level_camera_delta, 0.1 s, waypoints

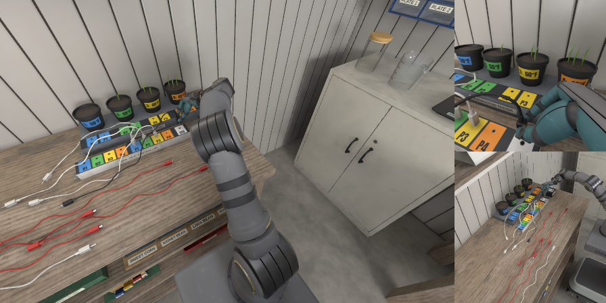R -184 488 600, -58 74 -35, -51 0 86, 2, tips 11 28 105, 13 47 106, 6 38 53. Base. Head -30 49. Camera 571, 0 75 66, 100 0 0

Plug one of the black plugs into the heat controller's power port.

R498521502495500504498t502514496i503488496m500499500 B500499500 E502500
